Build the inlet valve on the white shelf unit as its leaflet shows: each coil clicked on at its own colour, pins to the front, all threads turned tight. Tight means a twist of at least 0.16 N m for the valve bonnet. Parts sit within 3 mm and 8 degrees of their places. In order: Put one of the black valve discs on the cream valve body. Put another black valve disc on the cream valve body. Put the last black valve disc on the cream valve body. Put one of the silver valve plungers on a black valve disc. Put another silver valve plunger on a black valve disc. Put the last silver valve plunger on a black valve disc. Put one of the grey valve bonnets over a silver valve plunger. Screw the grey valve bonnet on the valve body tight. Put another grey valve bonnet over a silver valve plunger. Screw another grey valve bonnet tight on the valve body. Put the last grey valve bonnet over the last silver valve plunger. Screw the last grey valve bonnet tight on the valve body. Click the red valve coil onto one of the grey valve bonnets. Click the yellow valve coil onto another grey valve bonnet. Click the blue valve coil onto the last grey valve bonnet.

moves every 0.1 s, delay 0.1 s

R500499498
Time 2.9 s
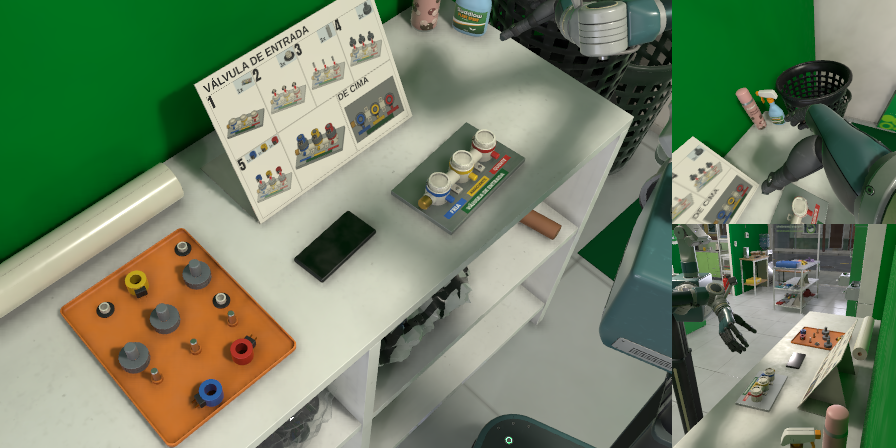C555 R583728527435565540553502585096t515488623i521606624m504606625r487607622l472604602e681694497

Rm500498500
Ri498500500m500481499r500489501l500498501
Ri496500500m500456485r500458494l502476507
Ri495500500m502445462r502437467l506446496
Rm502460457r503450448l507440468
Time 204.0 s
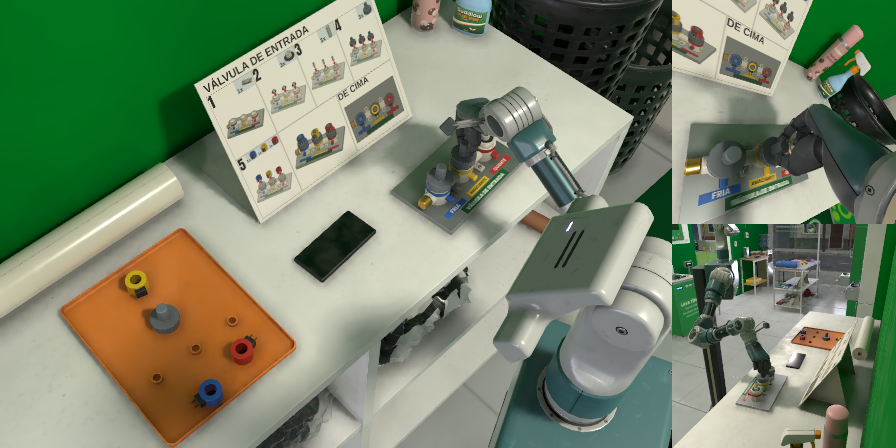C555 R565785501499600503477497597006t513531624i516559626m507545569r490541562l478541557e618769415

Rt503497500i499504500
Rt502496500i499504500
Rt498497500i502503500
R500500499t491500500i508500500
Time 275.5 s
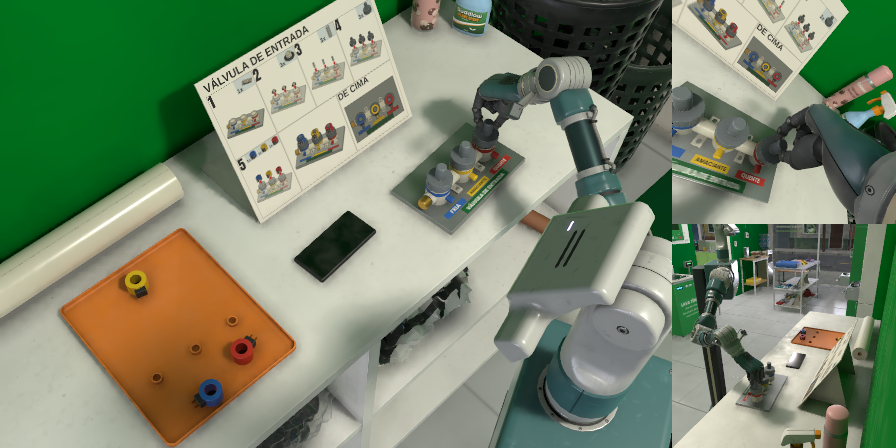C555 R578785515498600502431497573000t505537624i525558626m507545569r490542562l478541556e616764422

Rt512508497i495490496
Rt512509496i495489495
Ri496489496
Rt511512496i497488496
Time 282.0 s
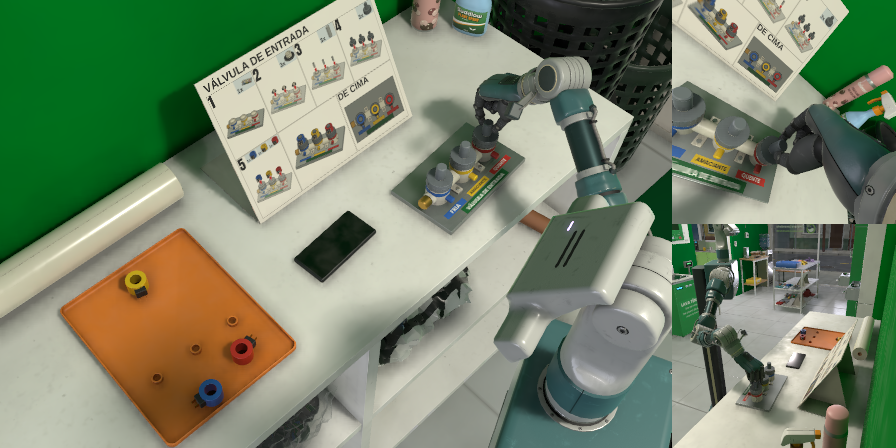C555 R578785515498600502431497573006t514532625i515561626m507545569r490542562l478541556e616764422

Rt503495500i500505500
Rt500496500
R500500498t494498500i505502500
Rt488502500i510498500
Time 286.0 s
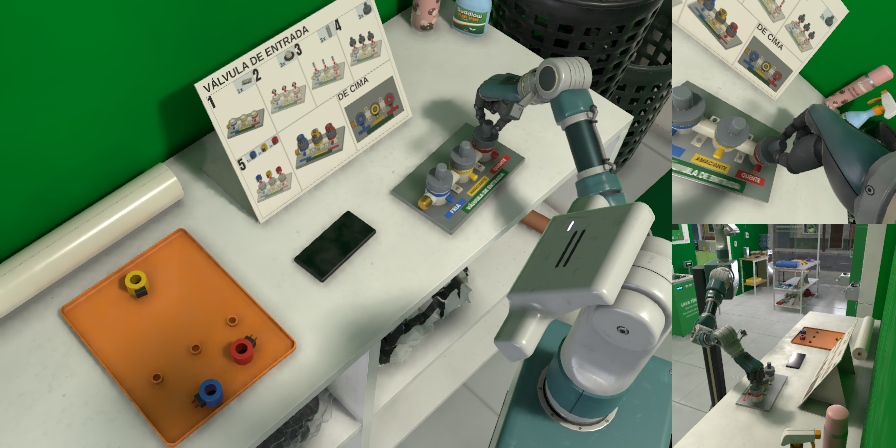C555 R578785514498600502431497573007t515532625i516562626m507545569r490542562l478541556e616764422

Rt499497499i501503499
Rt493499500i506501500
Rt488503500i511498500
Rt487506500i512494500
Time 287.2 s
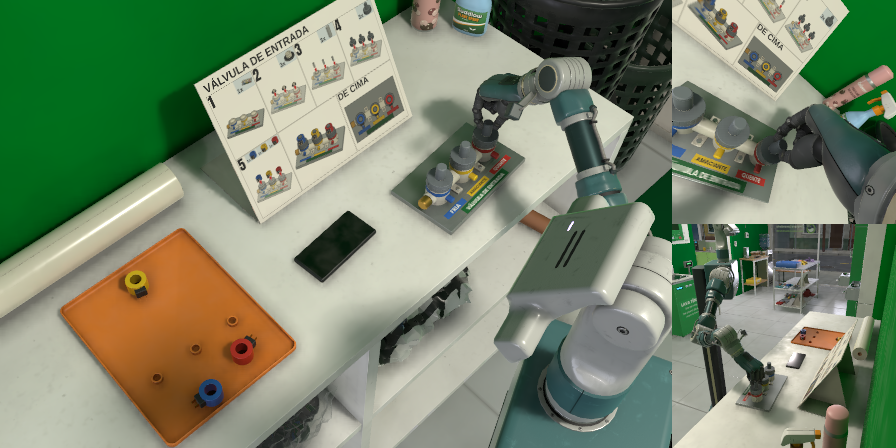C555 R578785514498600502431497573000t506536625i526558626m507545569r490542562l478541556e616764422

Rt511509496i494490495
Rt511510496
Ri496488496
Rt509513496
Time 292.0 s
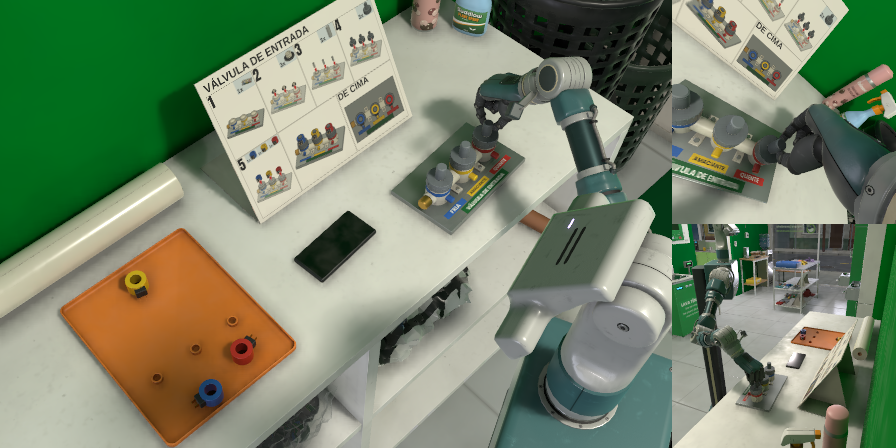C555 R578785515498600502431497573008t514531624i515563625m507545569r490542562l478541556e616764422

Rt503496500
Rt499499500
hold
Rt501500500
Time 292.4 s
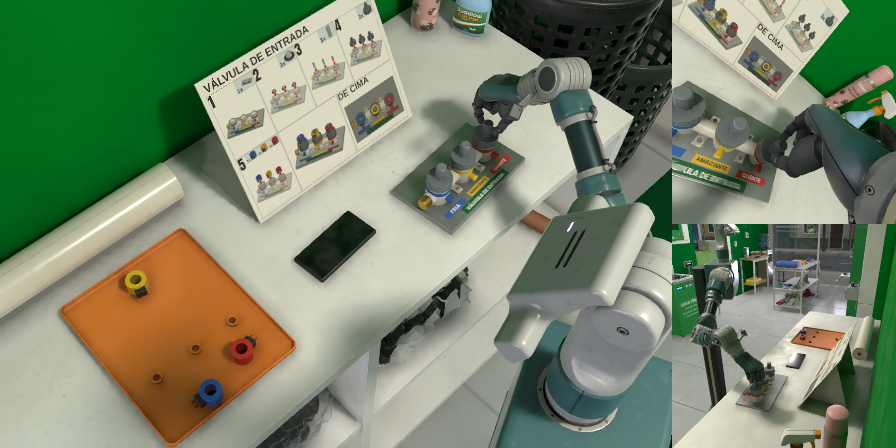C555 R578785514498600502431497573013t516528624i515566626m507545569r490542562l478541556e615764422

Rt499500500m500499503r500499501l500499501
Rm499499504r500500502l500498503
Rm499499504
Rt499495500i500505500r500500502l501499503
R500501499499500501500t499489500i500511500m500500501
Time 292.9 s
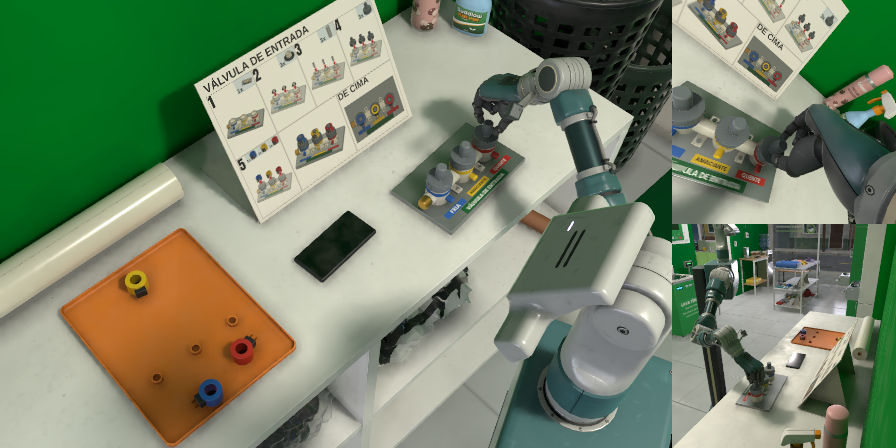C555 R578785514498600502432497573012t515527624i515566626m506543574r490542564l478539558e616764422

R501501499497500503500t500485500i500515500r500499501
R501500499496500505500t500487500i500513500
R501500500494500506500r500499501
R501501500493500507500t500496500
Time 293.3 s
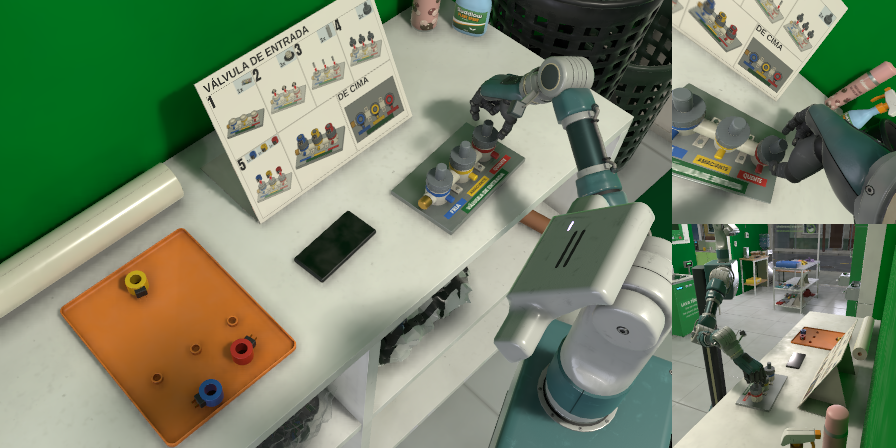C555 R578786514494600498432497573036t515512624i515582626m506544574r490541566l479539560e615763424

R502501500492499507500
R502501500492499508500
R501501500492500508500
R501502500491500508500
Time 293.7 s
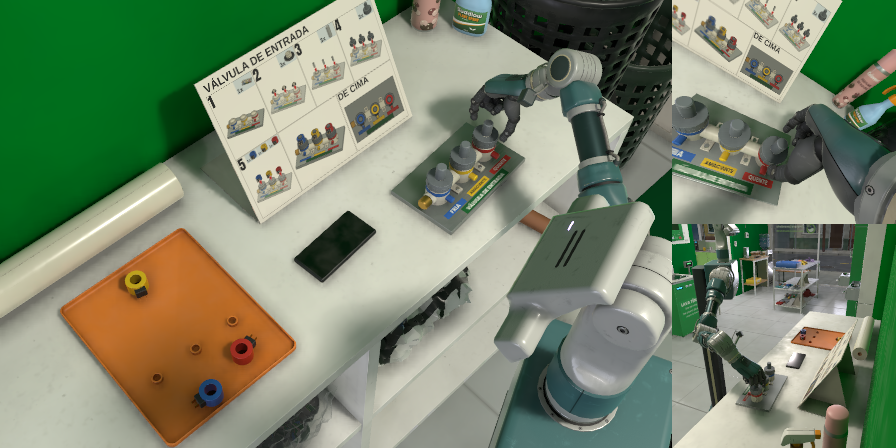C555 R579787515483598486431498573039t515510624i515584626m506544574r490540566l479539560e613761427

R501501500492500507500
R502503500493500506500
R501505500495500505500
R501506499496500504500
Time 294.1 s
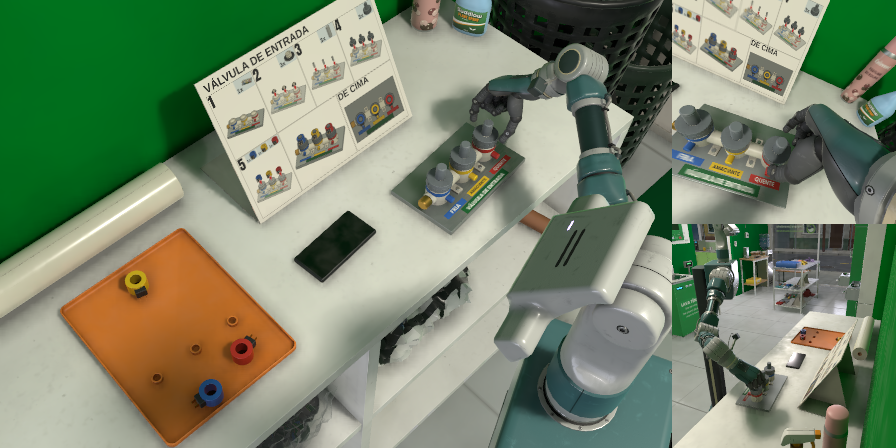C555 R579788515474593475431500573039t515510624i515584626m506544574r490540566l479539560e611758431

R500507498497500503500
R500507498
R500506499
R500505499
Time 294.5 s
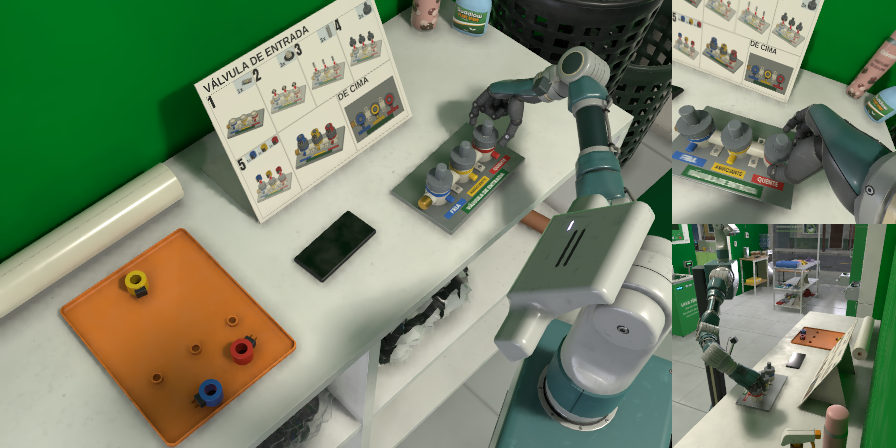C555 R579791515470591472431500573039t515510624i515584626m506544574r490540566l479539560e610758431

hold
R500501498
hold
hold
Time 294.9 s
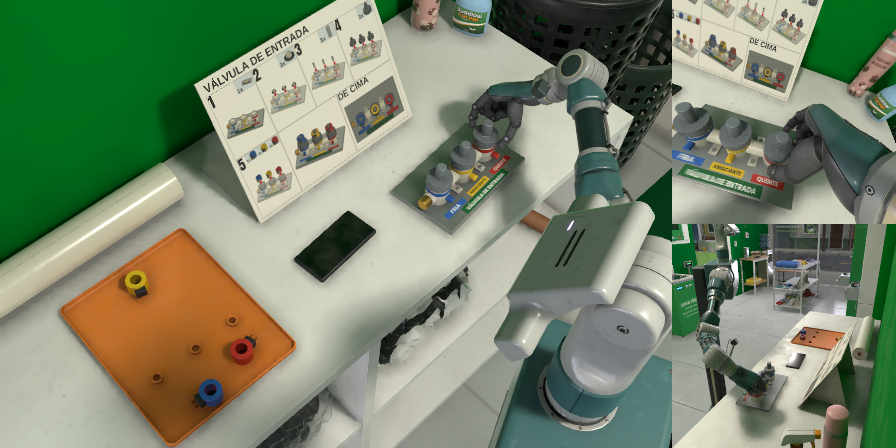C555 R579792515470591472431500573039t515510624i515584626m506544574r490540566l479539560e610758431

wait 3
R499499498
hold
R499499498
hold
hold
Rt500506500i500496500
hold
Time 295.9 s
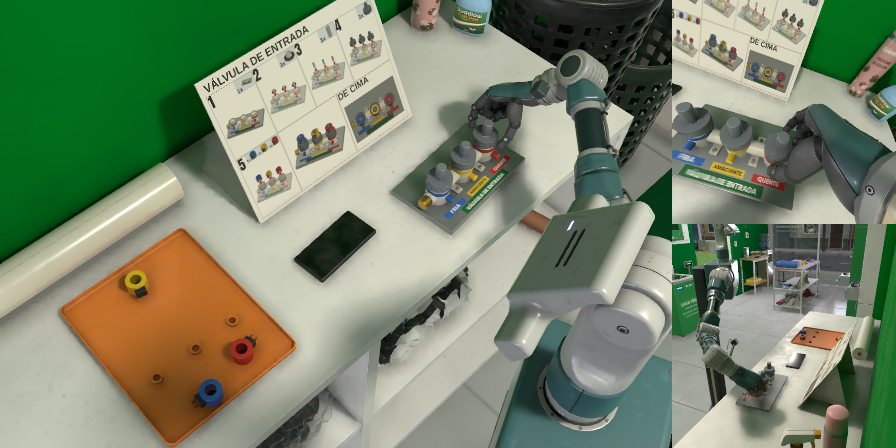C555 R578792515470591472431500573039t515510624i515584626m506544574r490540566l479539560e610759431

Ri500496500
Rt500504500i500495500
Rt500503500i500495500
Rt500503500i500494500
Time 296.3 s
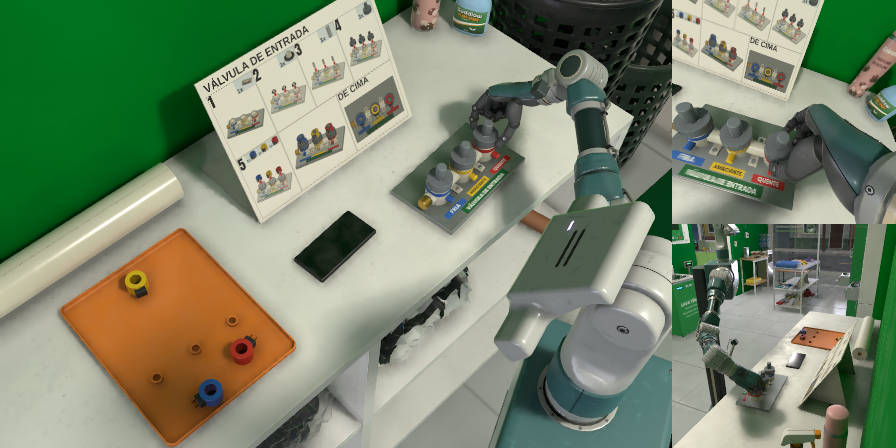C555 R578792515470591472431500573030t515516624i515578626m506544574r490540566l479539560e610759431

Rt501500500i500498500
Rt501511498i501489498m500500499r500500498l500501499
Rt502522496i503478495m500500497r500500497l500500497
Rt502529493i503471492
R500499498500502500500m500500497r500500497l501500497
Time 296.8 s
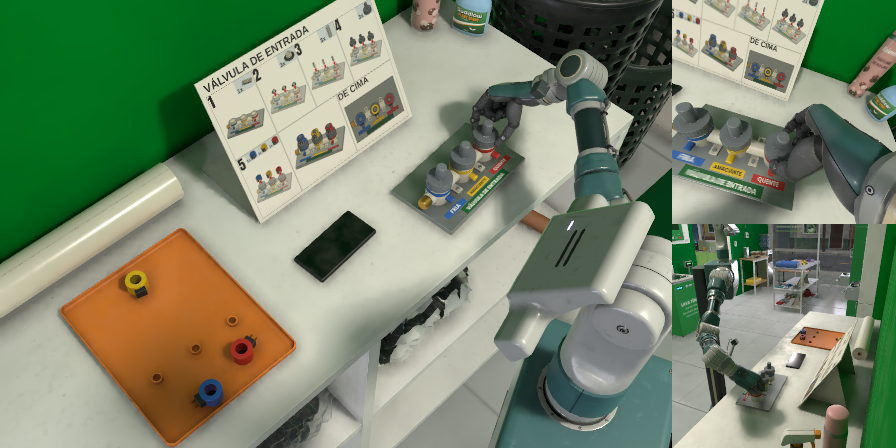C555 R578792515470591472431500573026t515519624i515574625m506544572r490540564l479539557e610759431

R500499498500505500500t502529492i503471491m500500497r500500497
R501499498500509500500m500500497l501501498
R501499497500513500500m500500497r500500497l500500498
R501499497501515501500
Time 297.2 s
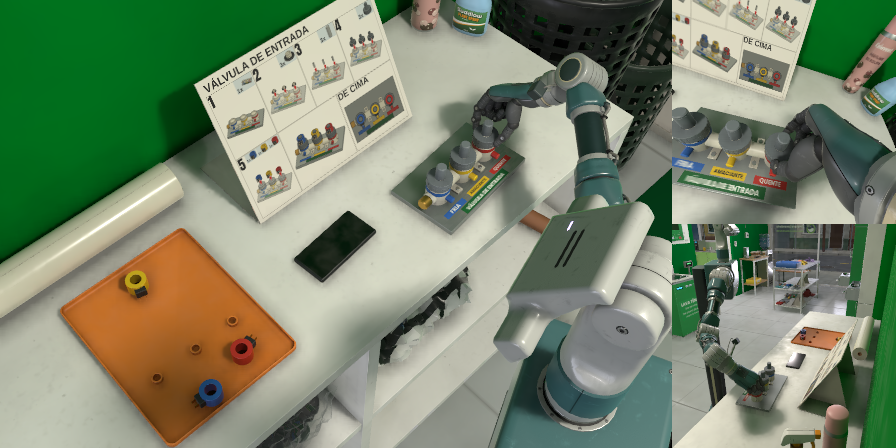C555 R578792514468591475440500580025t513519624i514574625m506544568r491540561l479540555e611762428

R501499497501515501500m500500497r499500497l500500498
R501499498500515500500
R501499498500515500500t506529492m500500497r500501498l500501498
R501499498500515501500
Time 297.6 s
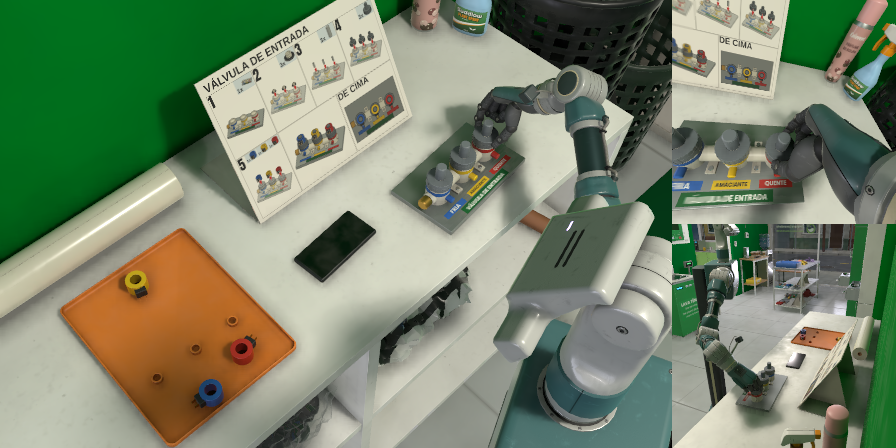C555 R578792514463591483458500591025t512519624i514574625m506544565r490540558l479540552e611767422

R501499497501514501500
R501499498501511500500m500501499r499501499l500501499
R501499498501508500500
R501499498500506500500
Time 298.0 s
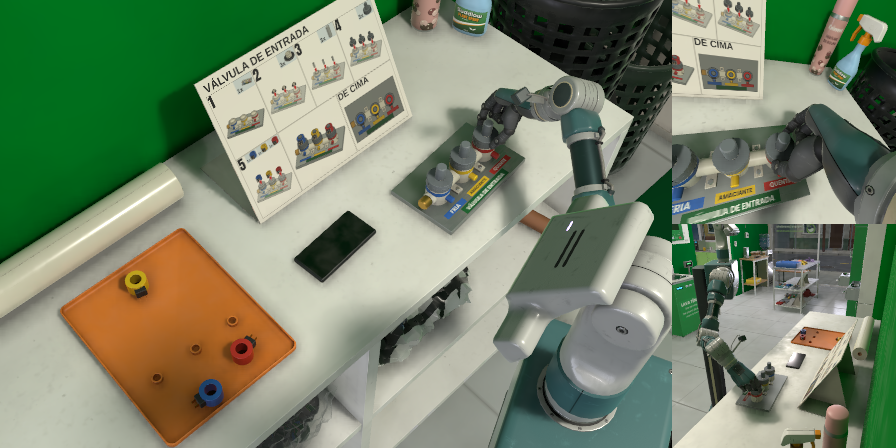C555 R578792514461591489472500596025t511519624i515575625m506545563r490542557l478541551e610771418

R501499498500505500500t508529492r500502499l500501500
R501499498501505500500
R501499498501505500500
R500499498500500500500t511529492
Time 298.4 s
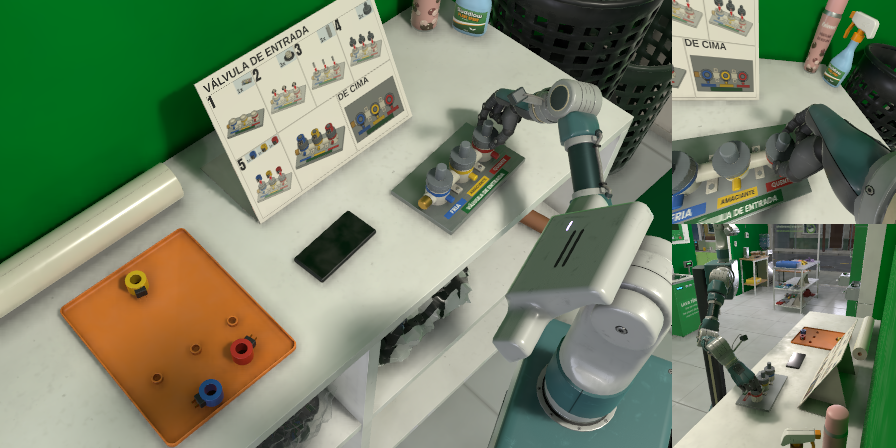C555 R578792514461591491477500597025t510519624i515575626m506545563r490543556l478542551e610772417

hold
R501499499
hold
hold
Rt510526494i503473493
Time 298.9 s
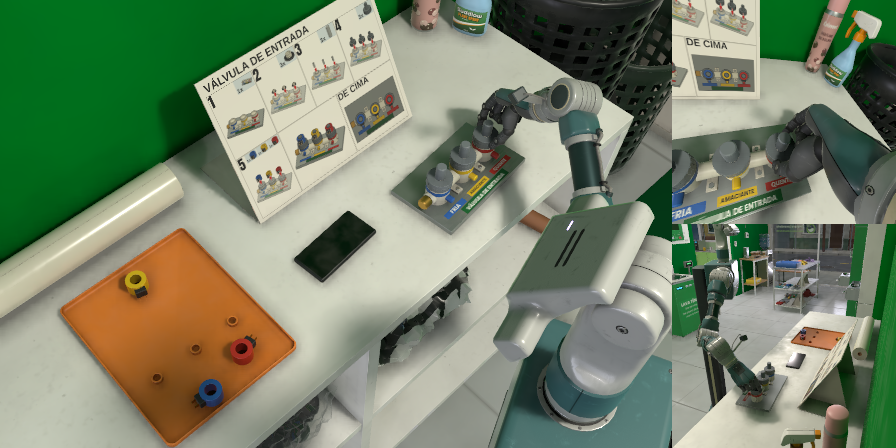C555 R578792514461591489475501597026t511519624i516575626m506545563r490543556l478542551e610771417

Rt505512498i501488498
Rt500499500i499500500
Ri500501500
Rt500498500i499501500
Rt501498500i500501500
Rt501496500i500503500
Rt502491500i500509499m500499505r500498504l501498503
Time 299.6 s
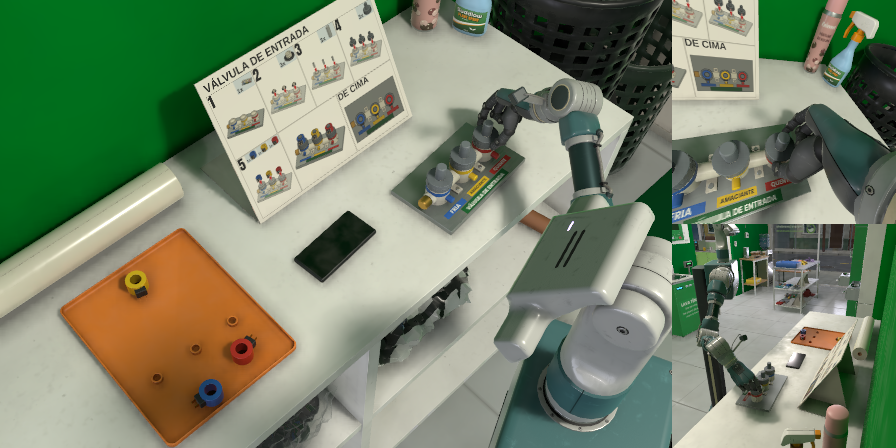C555 R578792514461591490476500597031t511516624i515579626m506545563r490543556l478542551e610771417

Rt503493500i500508499m500498507r500499503l500499503
Ri500503499m500499507r500498506l501498505
Rt502499500i500499500m500500506l500499503
R499495498i500499500r500500504
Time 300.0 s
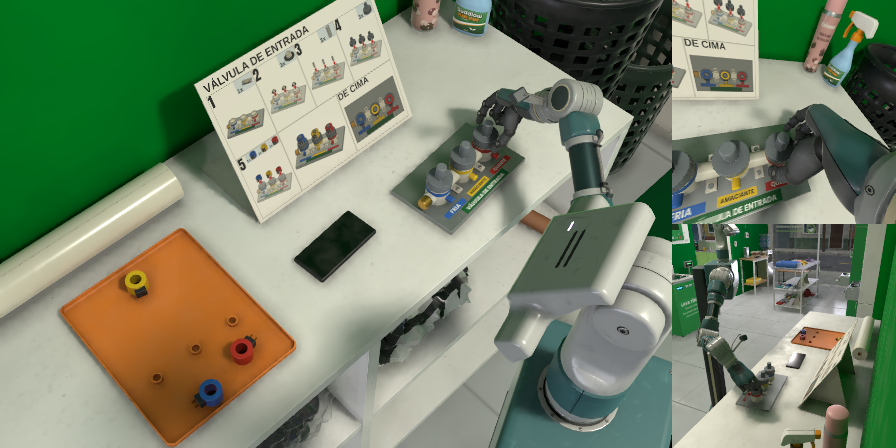C555 R578792514461591490476500597040t514509624i515585625m506543571r490541562l478540556e610772417

R499490498t501503500i500498500m500501503r500499504l500499504
R499480498i500497500
R498471497500499500500t501512500i501489500m500500499r500500501l501500501
R491466490500497501500t500502500i500497500m500500501r500500501l501500501
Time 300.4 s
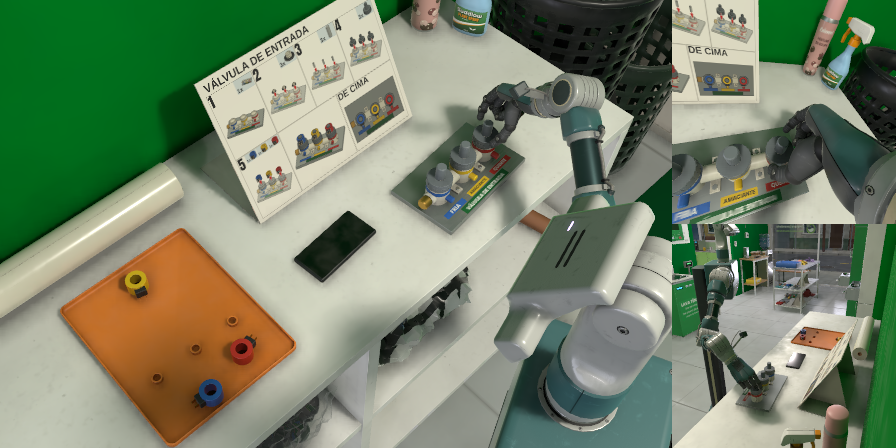C555 R578785514461591490476501597034t515513624i515580625m506544574r490540565l478539559e611770419

R480467480500495501500m500500501
R468478469499493502500m500500501
R460493463499491503500
R457503460499491503500
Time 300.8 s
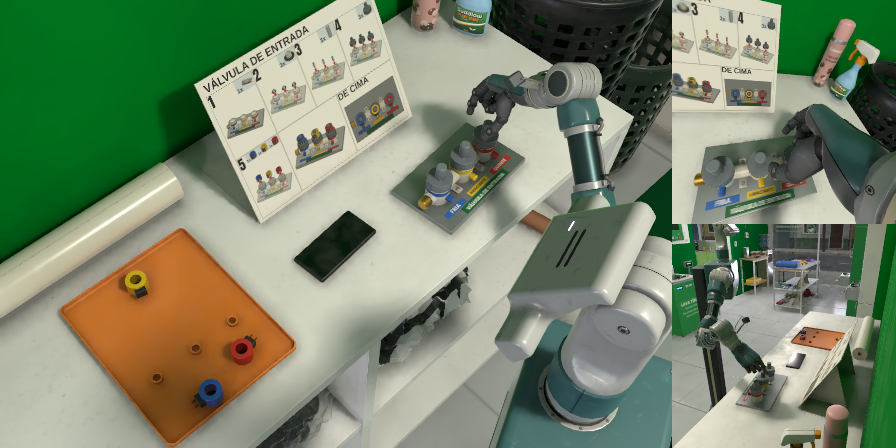C555 R567776503460590486467500594034t515513624i515580625m506544574r490540566l479539560e610772417

R457507460499490503500
R457507460498490503500
R457507460498490504500
R457506460498490504500
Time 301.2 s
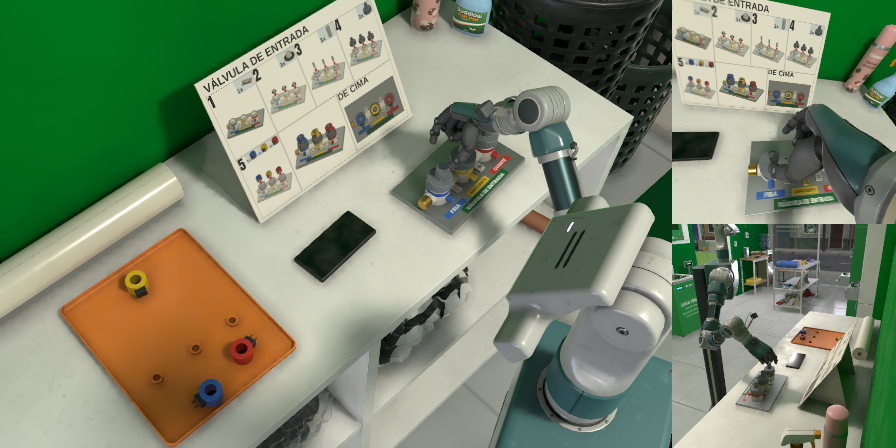C555 R549779486458588479455500589034t515513624i515580625m506544574r490540566l479539560e606778409

R457507460498490503500
R457507460498490503500
R457507460498491503500
R457506460498491503500
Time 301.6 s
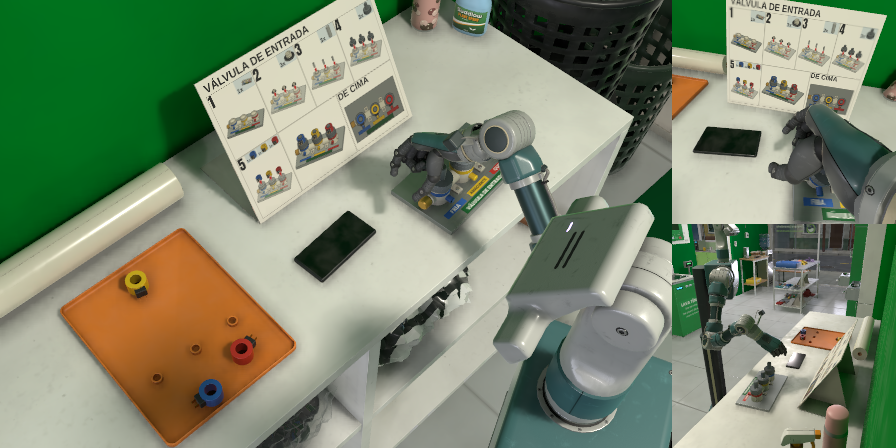C555 R531782470458586471443500582034t515513624i515580625m506544574r490540566l479539560e601783404

R457506460499490503500
R457506461498490503500e481509489
R457507461498490503500
R457507460498491503500
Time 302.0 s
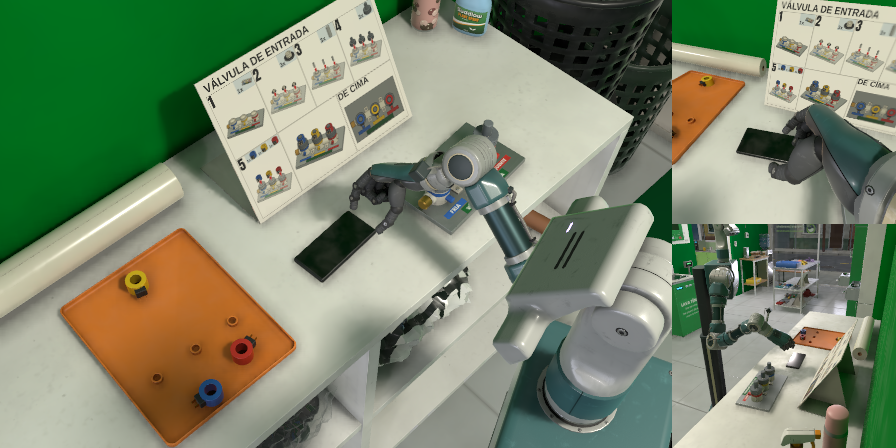C555 R513784453460584463432500573034t515513624i515580625m506544574r490540566l479539560e594786399

R458507460498491502500
R458506460498491502500
R457506461498490502500
R458506461497490503500e475505492
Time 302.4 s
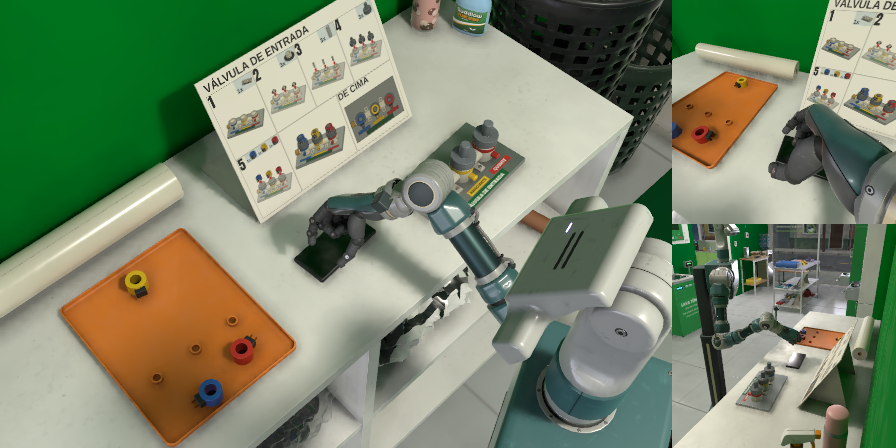C555 R495787437463581455423500563034t515513624i515580625m506544574r490540566l479539560e586789396

R459506462497491503500e474505491
R462505464498492502500e476503491
R465504467499493502500e482500498
R470504471498494501500e490498507
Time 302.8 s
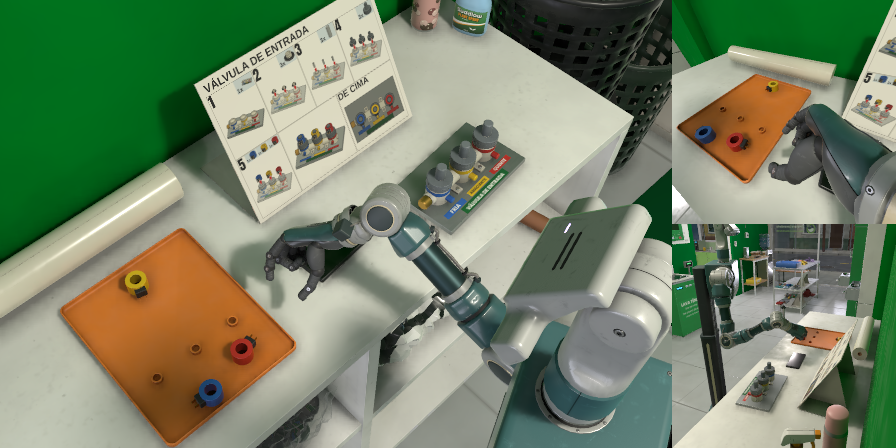C555 R479790422467579448416499553034t515513624i515580625m506544574r490540566l479539560e576790393

R475504475498494501500e492498507
R479503480499495501500
R483502483499496501500
R487502487
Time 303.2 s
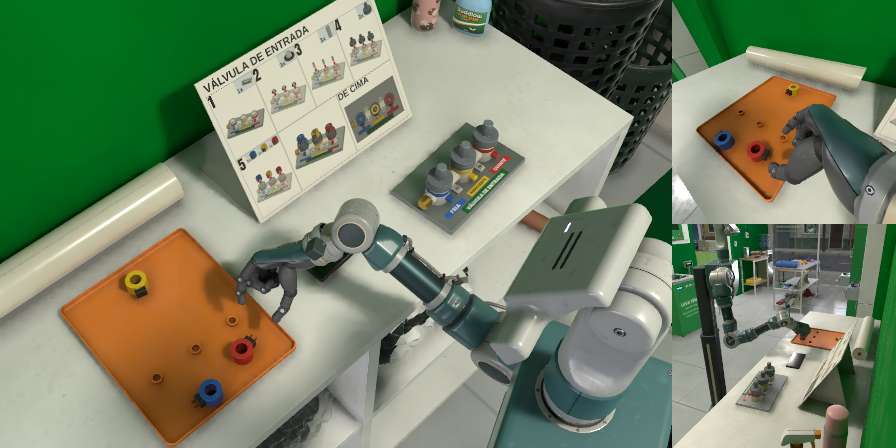C555 R470791413470577444412500547034t515513624i515580625m506544574r490540566l479539560e572789394

R492501491499499501500
R496500494500499501500
hold
hold
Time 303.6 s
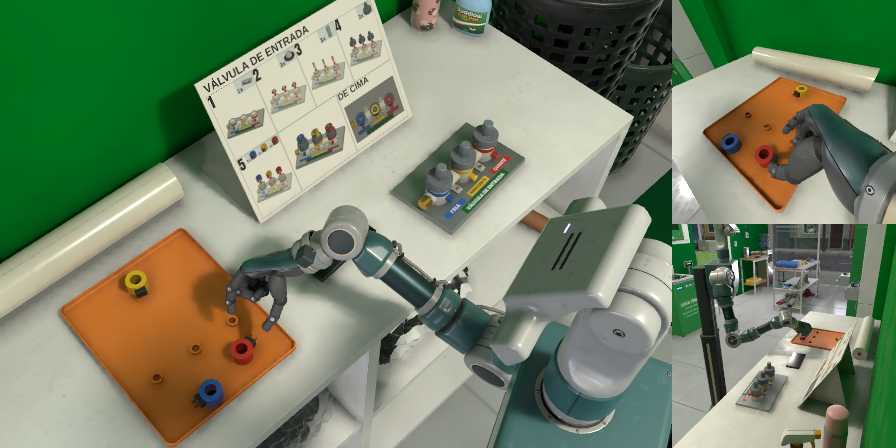C555 R467792411470577443411499546034t515513624i515580625m506544574r490540566l479539560e570789393

hold
hold
hold
R501500500
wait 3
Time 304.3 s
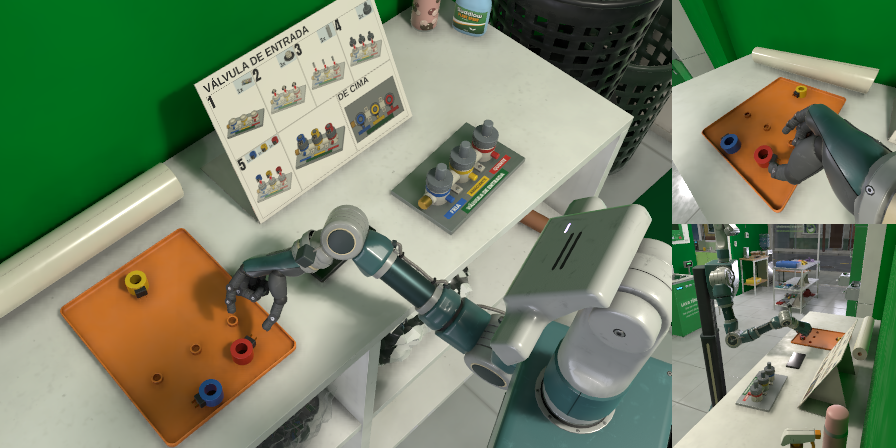C555 R467792411470577443411499546034t515513624i515580625m506544574r490540566l479539560e571789393

Re502499505
Re511495518
R501499498e518491531
Re521487537
Re520484537
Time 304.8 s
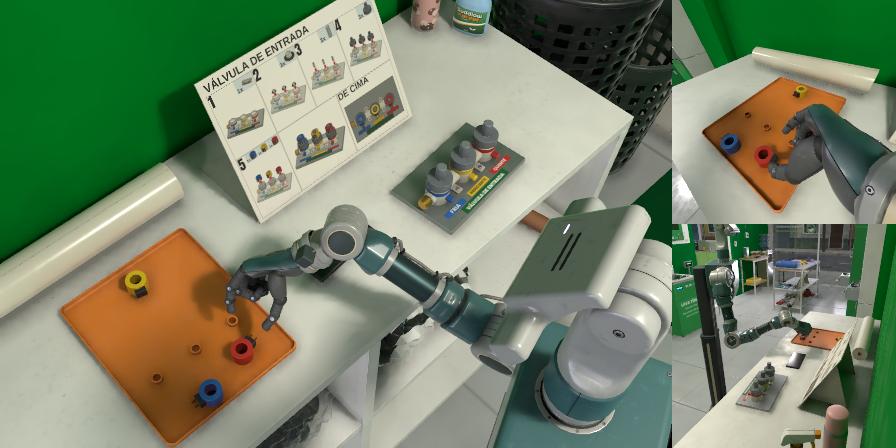C555 R467792411470577444411499546034t515513624i515580625m506544574r490540566l479539560e577786404

R501500498499500500500e518481536
Re515479536
Re513477535
Re511477532
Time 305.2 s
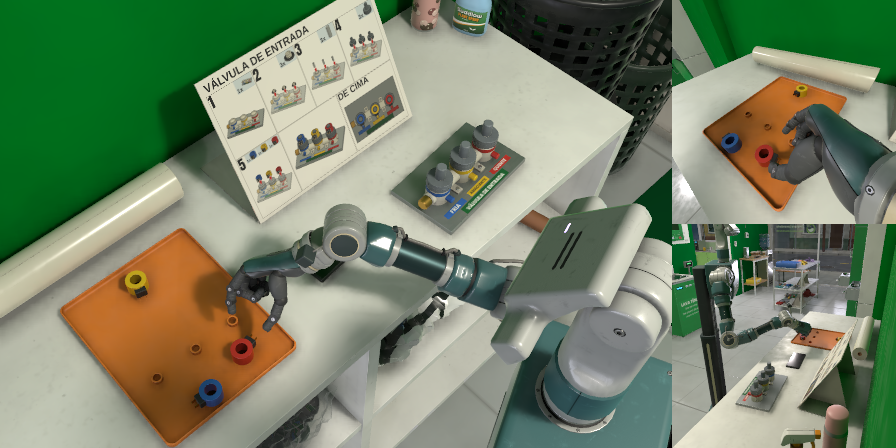C555 R468792411471577443411500546034t515513624i515580625m506544574r490540566l479539560e583778418

Re506484521
hold
hold
hold
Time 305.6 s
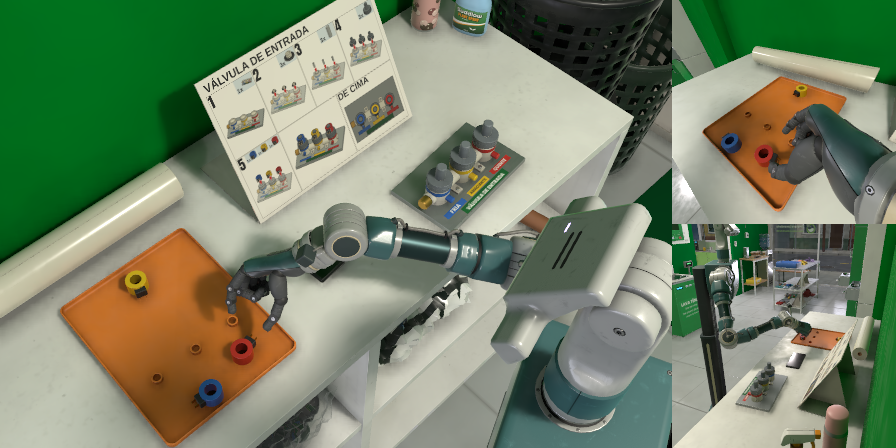C555 R467792411470577443411499546034t515513624i515580625m506544574r490540566l479539560e585774424

hold
R499503495
R498507491
R496512486
R495515484
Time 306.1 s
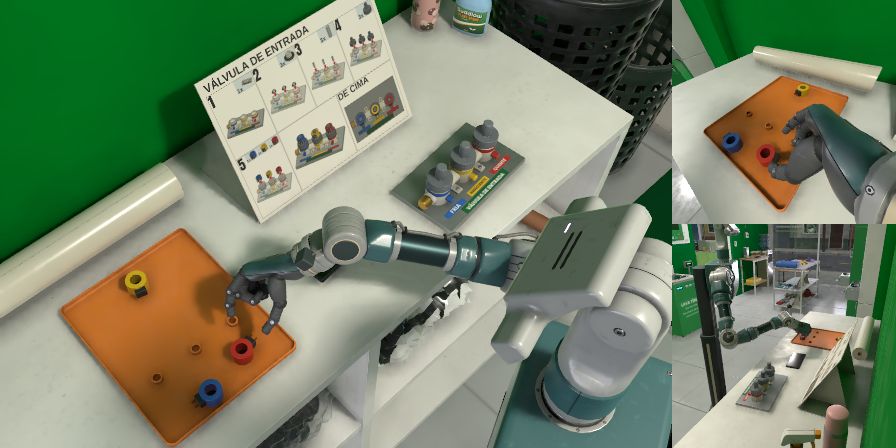C555 R467794409470577443411499546034t515513624i515580625m506544574r490540566l479539560e584776422

R495517484
R496515487500499500500
R497513490
R498511493
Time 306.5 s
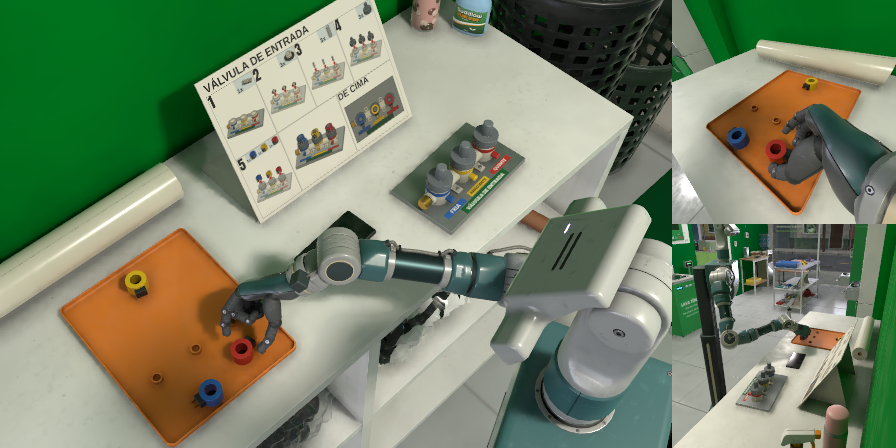C555 R465800404471577443411500545034t515513624i515580625m506544574r490540566l479539560e583778418

R499508495
R499505497
R500502497
hold
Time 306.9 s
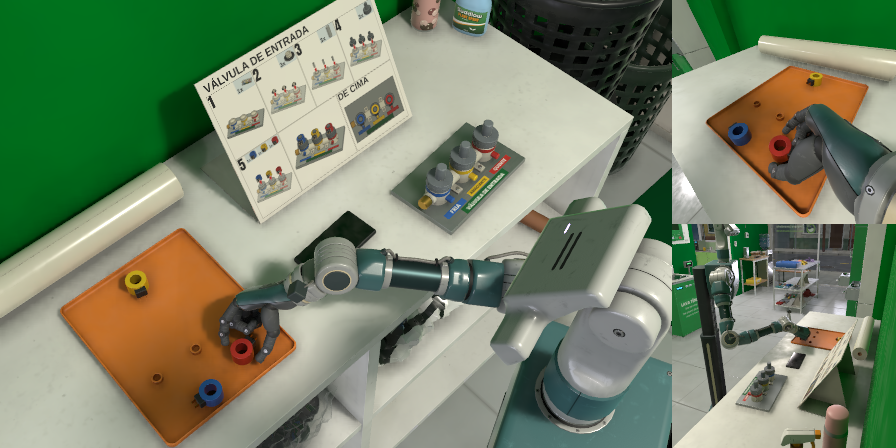C555 R464804402471577443411500545034t515513624i515580625m506544574r490540566l479539560e582779417

hold
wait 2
Rt500505500i500495500
hold
Rt500505500
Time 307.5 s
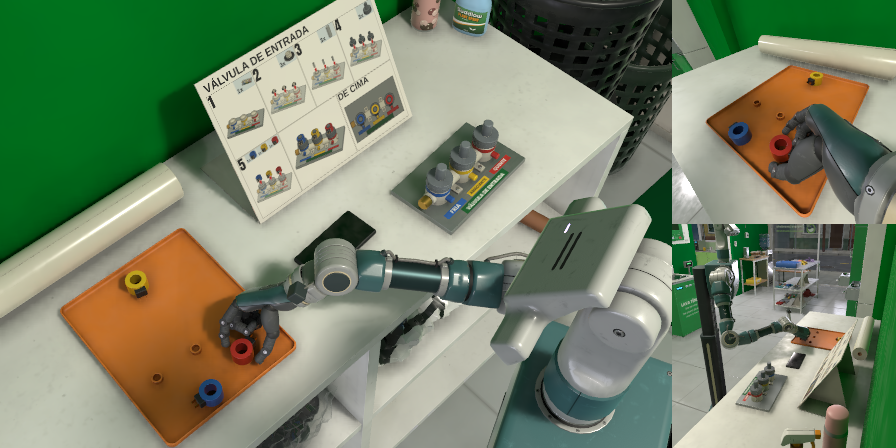C555 R464804402471577443411499545029t515516624i515576625m506544574r490540566l479539560e582779417

Rt500504500i500496500
Ri500496500
Rt500503500i500496500
Rt500503500i500496500
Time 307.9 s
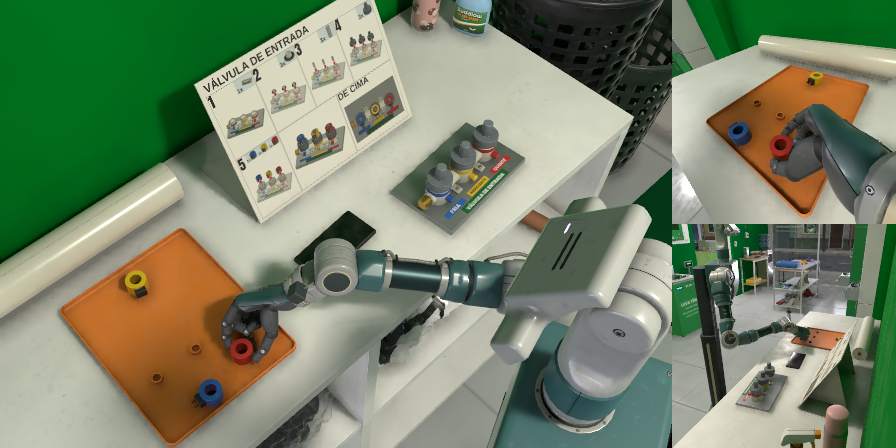C555 R464804402471577443411499545022t515520624i515572625m506544574r490540566l479539560e582779417

Rt500503500
Rt500503500i500501500
Rt500506499i500493499r500500499l500501499
Rt502522494i503477493m500500497r500500497l500500498
Rt503535487i505464485l501500497
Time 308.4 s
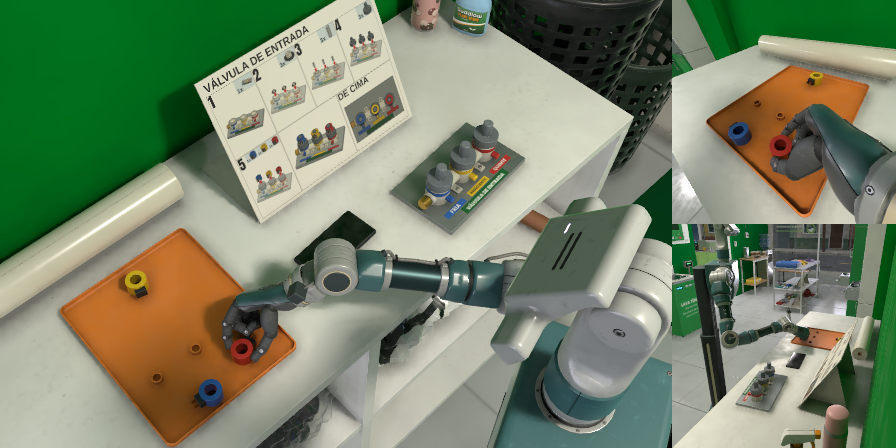C555 R464804402471577443411499545019t515523624i515570625m506544574r490540566l479539559e582779417

R500497499t504539485i506463483m500500497r500500497l501500497
R501492499t504539484i505462483m500500497r500500497
R503483501500501500500m500500497r500500497l501500497
R507475504500503500500t505540483m500500497r500500497
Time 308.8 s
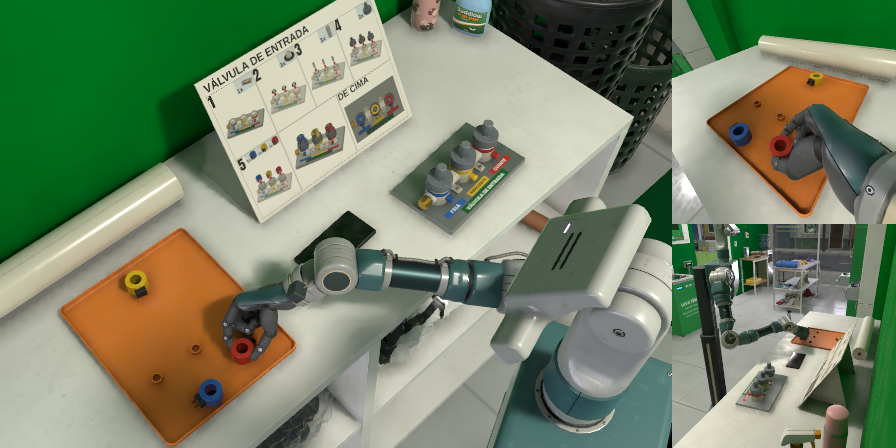C555 R464802402471577443411500545017t515524624i516568625m506544570r490540562l479539556e583779417

R517474513500507500500t505539483m500500497r500500497l500500498
R529480524500511500500
R539486532500515500500t505538484i506462482m500500497r500501498l500501498
R543488536500517500500
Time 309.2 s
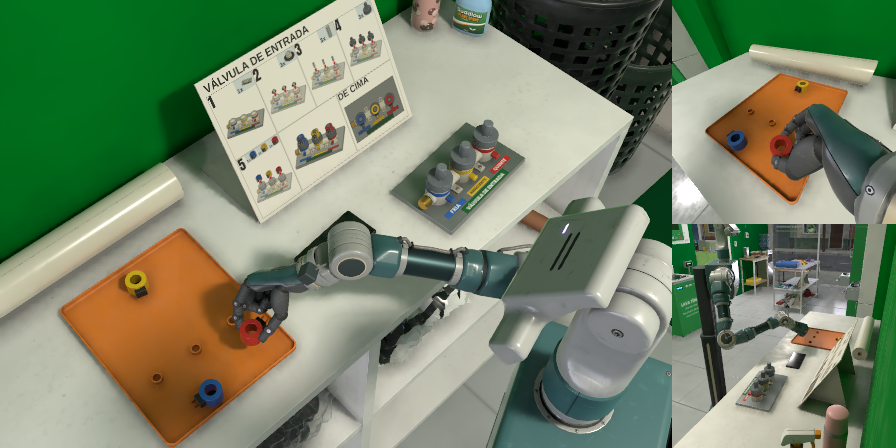C555 R472793410464577447417500556016t515525624i516569625m506544566r490540559l479539553e594776419

R543489536500518500500
R542490537500518500500m500501498r499501498l500501499
R542490537500518500500
R543490537500518500500
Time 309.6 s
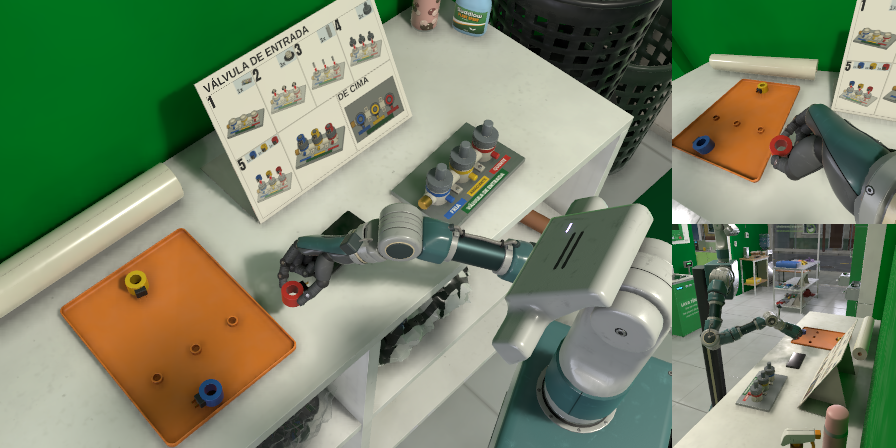C555 R490788426451576458434499575017t516525624i515568625m506544564r490541557l479541552e611772416

R543490537500518500500r500502499l500501499
R543490537500518500500
R543489537501518500500
R543489537500518500500
